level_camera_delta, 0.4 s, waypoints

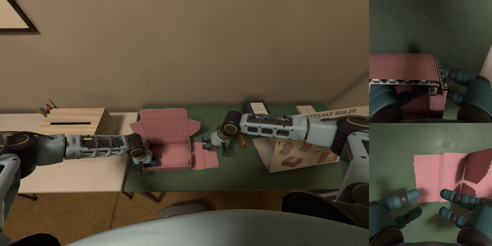R 141 635 292, -17 99 -1, -98 -17 -5, 30, tips 19 -24 109, 19 23 109, -19 23 109, -19 -23 109. L -194 709 239, 1 100 0, -100 1 -5, 12, tips 19 15 109, 19 -13 107, -19 -14 107, -19 15 109. Base. Head -8 55. Camera 703, 0 82 57, 100 0 0

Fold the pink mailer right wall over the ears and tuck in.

R518544502500500496501t500500500i500500500m500500500r500500500 L499505500500500501506t500499499i500493506m500497505r500498499 E500500
